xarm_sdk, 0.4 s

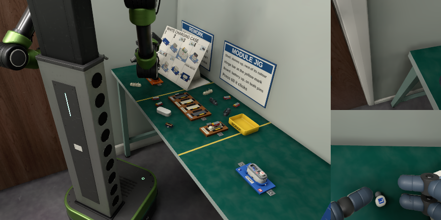R 564 105 874, 53 45 -72, 78 -59 21, 27, tips 0 -22 129, 12 21 130, -12 22 130. L 305 269 948, 67 47 -58, 58 -82 0, 126, tips 0 75 145, 12 -74 147, -12 -74 147. Base. Camera -815 -770 1551, 75 37 -55, 45 -89 1
right.set_servo_cartesian([564.0, 104.7, 874.0, 164.1, -41.5, 63.4])
right.set_gripper_position(179)
right.move_thumb(0.0, -22.4, 129.3)
right.move_index(11.5, 21.0, 130.2)
right.move_middle(-11.5, 21.6, 130.1)
left.set_servo_cartesian([304.9, 269.4, 947.5, 179.7, -54.8, 35.4])
left.set_gripper_position(850)
left.move_thumb(0.0, 75.2, 145.4)
left.move_index(11.5, -74.1, 146.5)
left.move_middle(-11.5, -74.1, 146.5)
base.move(0.0, 0.0, 0.0)

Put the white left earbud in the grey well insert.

right.set_servo_cartesian([563.6, 108.4, 842.9, 161.0, -41.8, 67.6])
right.set_gripper_position(180)
right.move_thumb(0.0, -22.4, 129.2)
right.move_index(11.5, 21.1, 130.2)
left.set_servo_cartesian([304.9, 269.1, 947.7, 179.7, -54.9, 35.4])
base.move(-0.1, -0.1, 0.0)
